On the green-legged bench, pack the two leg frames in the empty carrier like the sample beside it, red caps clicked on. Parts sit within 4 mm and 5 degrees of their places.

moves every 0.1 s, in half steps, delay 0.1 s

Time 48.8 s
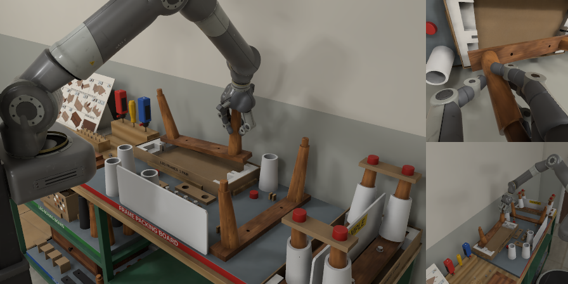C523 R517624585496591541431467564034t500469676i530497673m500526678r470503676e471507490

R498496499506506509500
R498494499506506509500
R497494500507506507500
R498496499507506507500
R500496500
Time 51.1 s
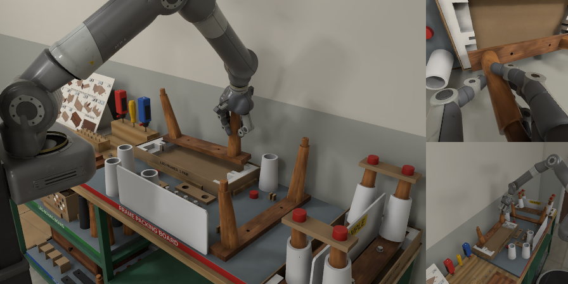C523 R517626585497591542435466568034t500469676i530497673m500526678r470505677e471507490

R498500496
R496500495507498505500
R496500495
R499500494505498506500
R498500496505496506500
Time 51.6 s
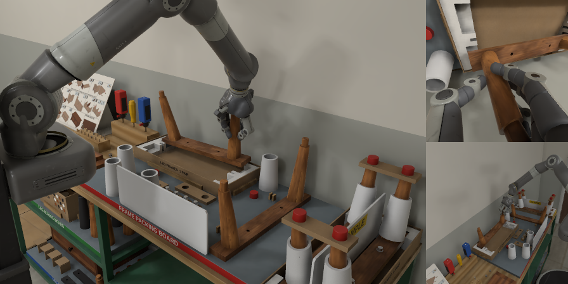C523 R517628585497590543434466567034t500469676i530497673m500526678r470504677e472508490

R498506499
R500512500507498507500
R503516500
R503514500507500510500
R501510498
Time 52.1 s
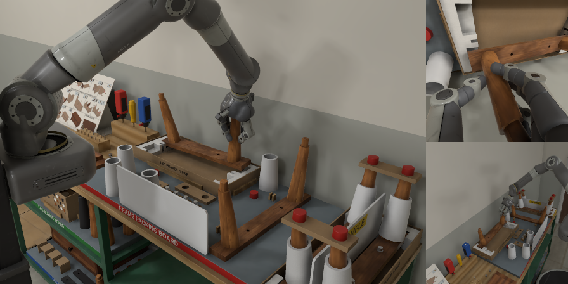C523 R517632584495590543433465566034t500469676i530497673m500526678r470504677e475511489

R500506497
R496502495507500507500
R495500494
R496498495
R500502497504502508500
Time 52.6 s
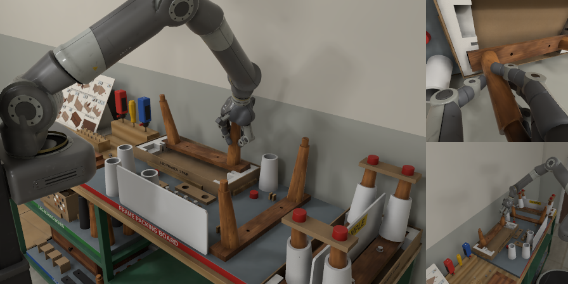C523 R517634584494590544434463566034t500469676i530497673m500526678r470504677e476512489

R505508503502500514500
R511512508500498517500
R516516509497500518500
R514516508497500518500
R508508506501500513500
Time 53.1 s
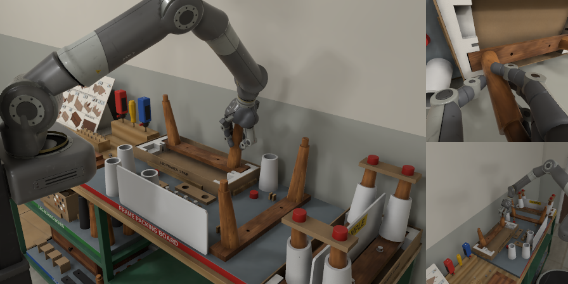C523 R520638585487591540438461568034t500469676i530497673m500526678r470504677e479520494

R503500502504500508500
hold
hold
R498502499500500500500t500511497m500490497r500499500
Rt500499500m500499500r500501500
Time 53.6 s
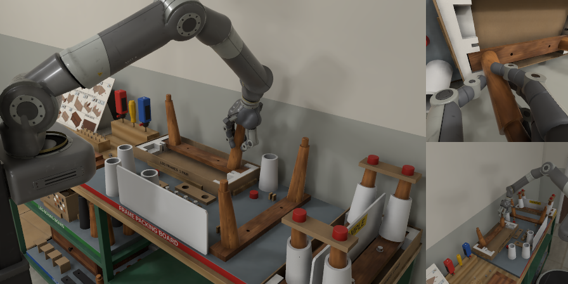C523 R520639586485591538439461569034t500469676i530497673m500526678r470504677e479521495

R500504500t500498500i500501500m500501500r500502500
Rt500497500i500503500m500502500r500504500
Rt500497500i500505500m500503500r500504500
Rt500492500i500511501m500507500r500510500
Rt500483499i500532504m500515499r500530500
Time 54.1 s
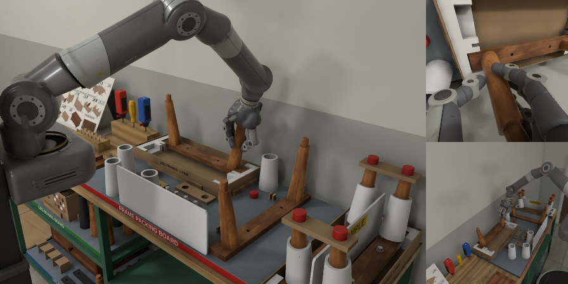C523 R520639586485591538439462569042t500465676i530500672m500530679r470507677e479521495

R501502498t500486500i500545504m500518499r500532500
Rt500493500i500533503m500517498r500528499
Rt500501500i500515501m500512498r500515500
Rt500505500i500502501m500506499r500504501
Rm500498501r500498502
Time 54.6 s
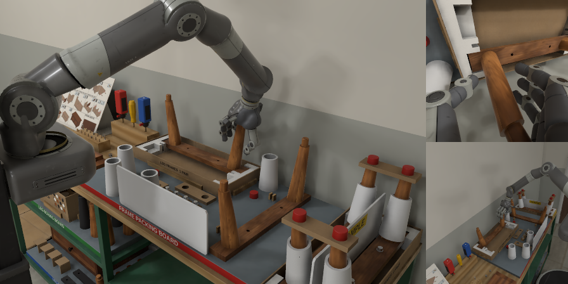C523 R520639586485591538439461569076t500453676i530542677m500553677r470544677e479522495

Rm500494501r500497501
R500500500m500493501
Rm500495501
Rm500496501
R500502500
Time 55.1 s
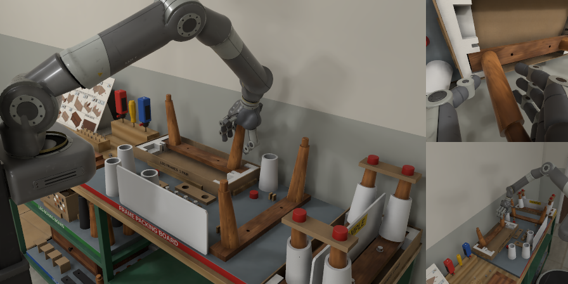C523 R520639586485591538439461569067t500457676i530541678m500547678r470541678e479522495

Rm500498500
R501490498
R505468496
R507446493
R509432491m500498500
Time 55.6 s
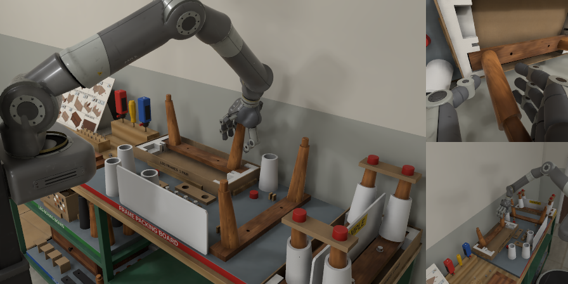C523 R521636586485591538439461569064t500457676i530541678m500544678r470541678e479520494

R509424491m500497500
R510422493m500496500
R507426483499504502500
R503428468499508502500
R496444443499516504500
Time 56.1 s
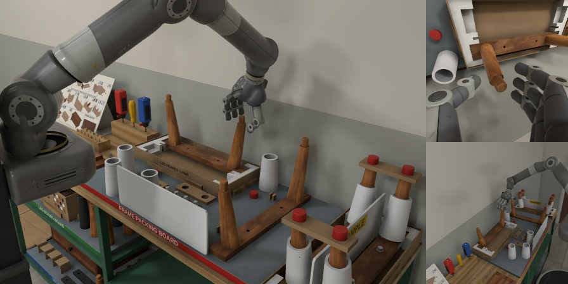C523 R523614581486591538440461570060t500457676i530541678m500541678r470541678e472507488

R488472417500528507500
R482492398499536509500
R478496393497536510500
R477496395497536510500
R480498394499536509500
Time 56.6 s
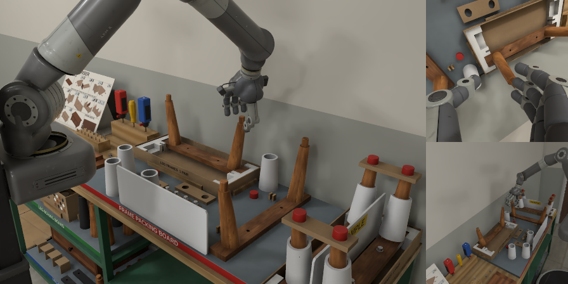C523 R519608557491591541466459584060t500457676i530541678m500540678r470541678e460492472

R480500394499536509500
R480498394497536510500
R480498394496536509500
R478498396497536508500
R478498396499536509500
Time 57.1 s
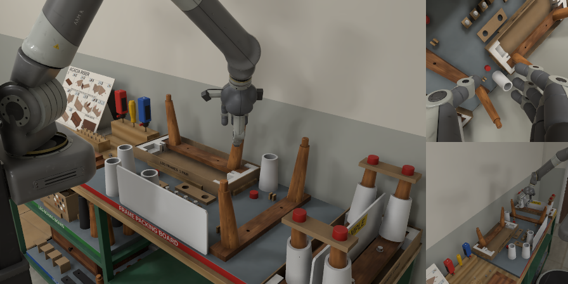C523 R514607527499591541501459591060t500457676i530541678m500540678r470541678e445482462

R478498396497538510500
R478498396497536510500
R478498396499536509500
R480498394499536509500
R480498394496536509500
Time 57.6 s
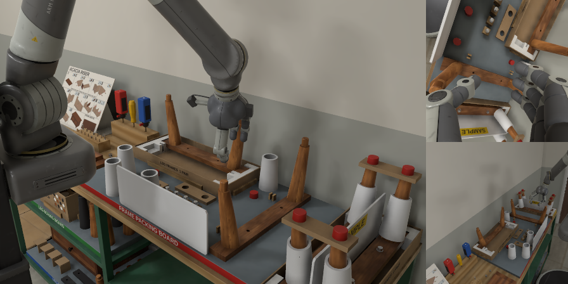C523 R509607501506591540534460585060t500457676i530541678m500540678r470541678e434477458

R480502400496536509500
R482506408499532509500
R489518433498524506500
R496532468498514503500
R502532494
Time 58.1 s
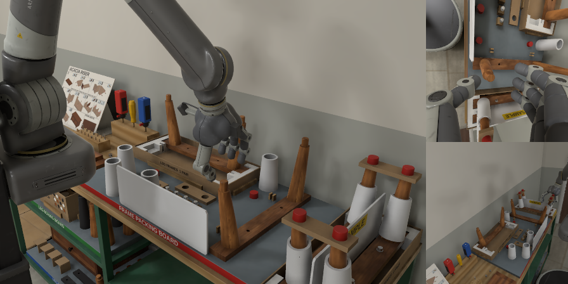C523 R504609474511593536562465570060t500457676i530541678m500540678r470541678e428475454

R502516501499500502500
hold
hold
hold
R503500500
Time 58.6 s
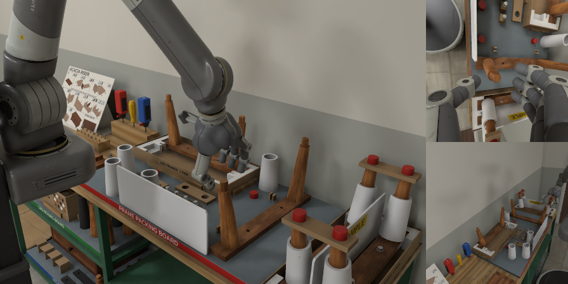C523 R504613474511593536563466570060t500457676i530541678m500540678r470541678e430476454

R503500500
R503500500
R502500501
hold
hold
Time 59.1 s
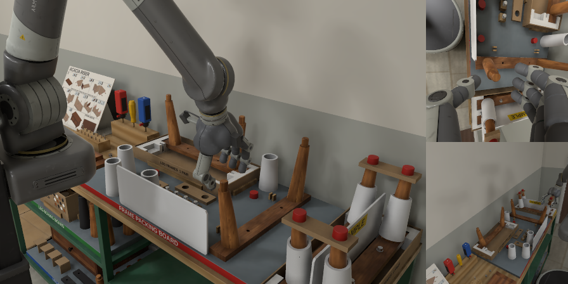C523 R505613474511593536563466570060t500457676i530541678m500540678r470541678e430476454

R502518501
R504536505
R505548506
R507556507
R507558507
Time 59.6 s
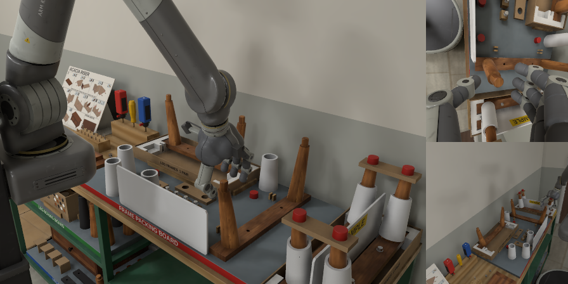C523 R506623476510593536563466570060t500457676i530541678m500540678r470541678e439480450

R507558507
R507560507
R504558508
R504552508
R505544506
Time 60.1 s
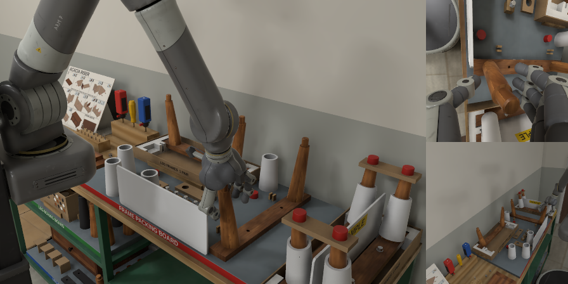C523 R508639478510593536563466570060t500457676i530541678m500540678r470541678e452489444

R504534505
R502524504
R502512501
hold
hold
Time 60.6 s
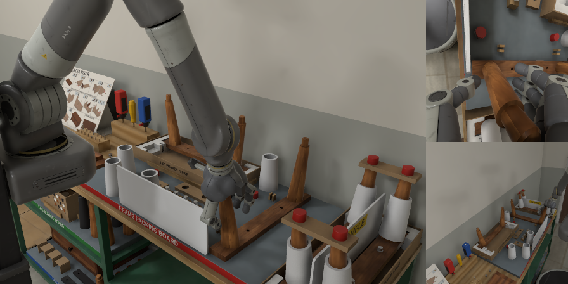C523 R508645478511593536563466570060t500457676i530541678m500540678r470541678e456493442

hold
Rt500505500i500495500m500495500r500495500
hold
Rt500505500i500495500m500495500r500495500
Rt500505500i500495500m500494500r500495500
Rt500505500i500495500m500494500r500495500
Rt500505500i500495500m500494500r500495500
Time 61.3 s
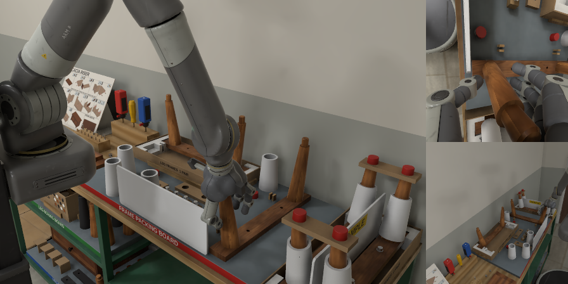C523 R508645478511593536563466570049t500462676i530535678m500534678r470535678e456493442

Rt500505500i500496500m500494500r500495500
Rt500505500i500496500m500494500r500495500
Rt500501500i500496500m500494500r500495500
Ri500496500m500500499r500495500
Ri500496500m500500499r500495500
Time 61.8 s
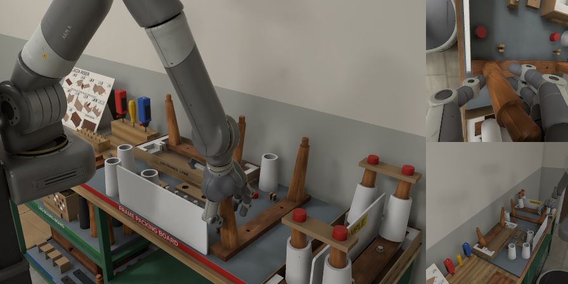C523 R508645478511593536563466570038t500467676i530527678m500528679r470527678e456493442

Ri500496500r500495500
Ri500496500r500495500
Ri500496500r500495500
Ri500496500r500495500
Ri500496500r500495500
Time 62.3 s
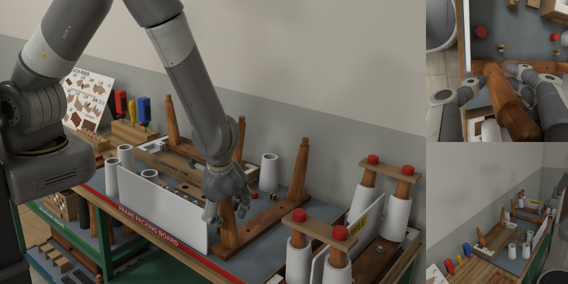C523 R508645478511593536563466570039t500466676i530522678m500529678r470520678e456493442

Ri500496500r500495500
Ri500496500r500495500
Ri500496500r500495500
Ri500496500r500495500
Ri500496500r500495500
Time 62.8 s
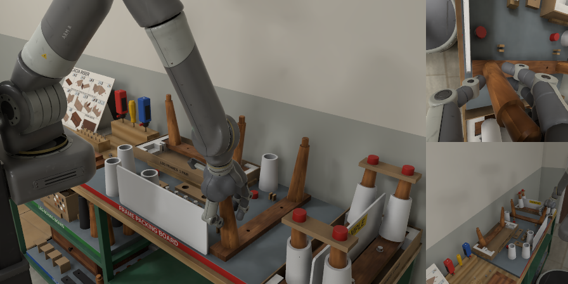C523 R508645478511593536563466570039t500467676i530516678m500529678r470513678e456493442

Ri500496500r500495500
Ri500496500
Ri500496500
Ri500495500
Rt500505498i500499499m500497499r500498499
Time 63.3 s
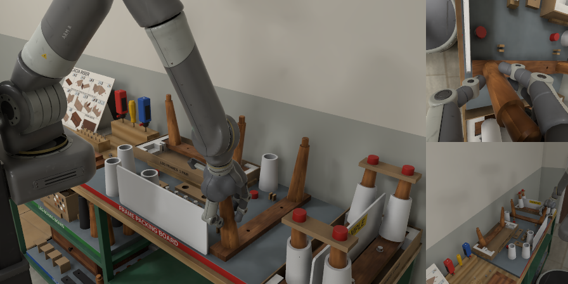C523 R508645478511593536563466570039t500467676i530510678m500529678r470507678e456493442

Rt500514496i500496498m500493498r500494497
Rt500522493i500493496m500488497r500490495
R500496500502500497500t500523492i500492496m500487496r500490495
R498490499506500495500i500494498m500485496
R498484499510500493500i500498500m500483495r500496499
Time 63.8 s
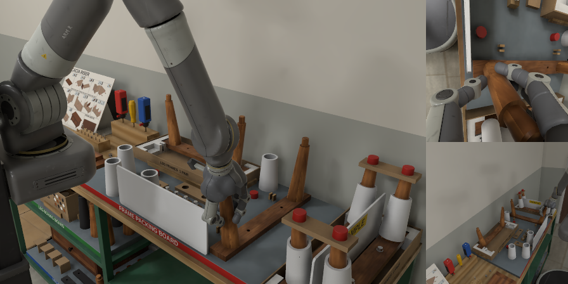C523 R508644478512593536563465570035t500471675i530502674m500529678r470497673e455493440

R498480499511500491500t500521492i500500501m500482495
R498472499510500490500i500501501m500483495
R500464497
R500446497
R500432500
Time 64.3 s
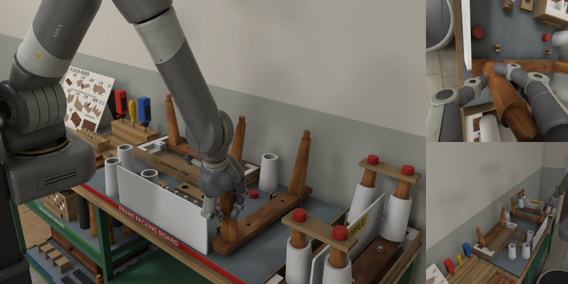C523 R508638478515591539562461568034t500470675i530503675m500528678r470494673e448488440

R500422500
R500416500
R501412498
R500410500
R502408501509498494500
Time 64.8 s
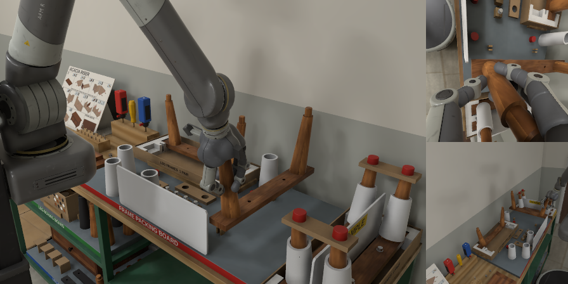C523 R508616478515591538562461569034t500470675i530503675m500528678r470494673e431477450

R502408501
R503408500
R502410501
R502408501
R503408500
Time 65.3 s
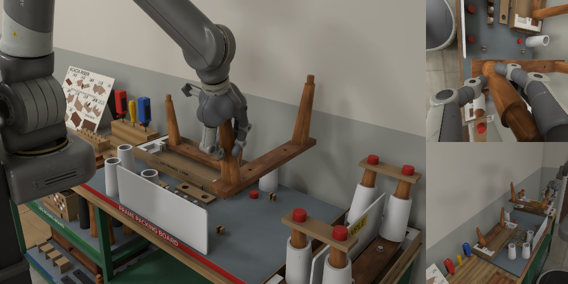C523 R508591478515591539561461569034t500470675i530503675m500528678r470494673e415471460

R503410500
R503412500
R503420500
R500434500i500501500m500483494
R500456500
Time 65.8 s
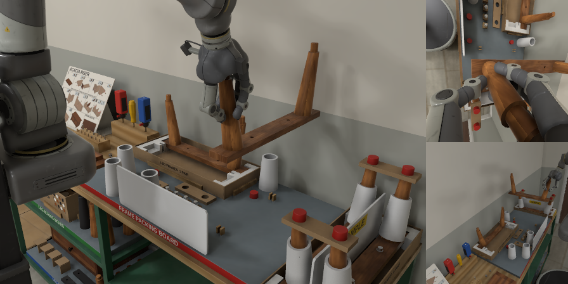C523 R508570478515591539561461569034t500470675i530503675m500528678r470494673e407470466

hold
hold
hold
R500494500
R498492503506498495500
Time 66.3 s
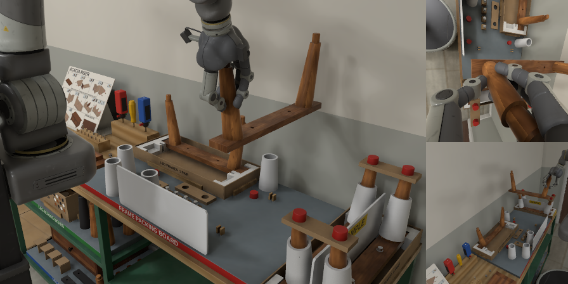C523 R508565478514591539561461569034t500470675i530505676m500528678r470494673e406470467

R494492505506494495500
R489498512506488495500
R482508519506482495500
R477516523506476495500
R474520526507474493500
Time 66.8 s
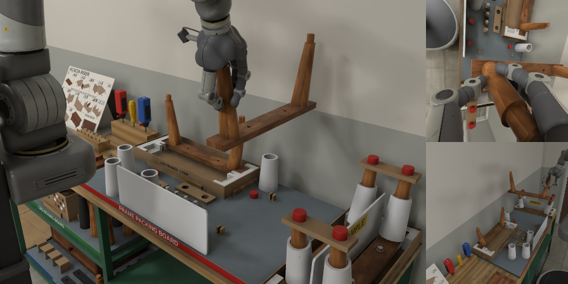C523 R506566481511591540555461574034t500470675i530505676m500528678r470494673e406470467

R476522527507474493500
R477522528509474494500
R480520532508474496500
R481520533505472496500i500499501
R483520534505472496500
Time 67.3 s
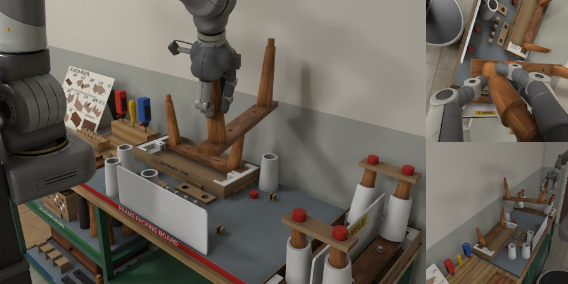C523 R499573489501591542535460585034t500470675i530505676m500528678r470494673e408470466

R485520538507474497500
R488520541507474497500
R490520542505474496500
R490520545507474497500
R491520547507474497500e536510481
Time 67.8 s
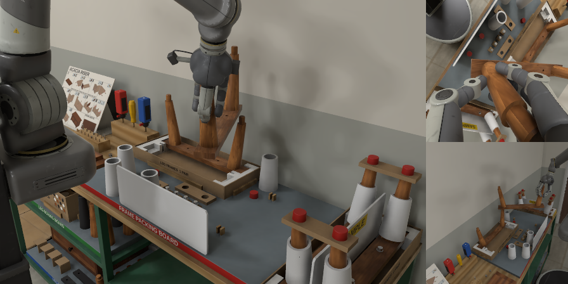C523 R495580500491592538511463592034t500470675i530505677m500528678r470494673e414471464

R494520550507474497500e540512482
R498520550507476497500
R499520556508474499500
R501520557508474499500
R504520557507474497500
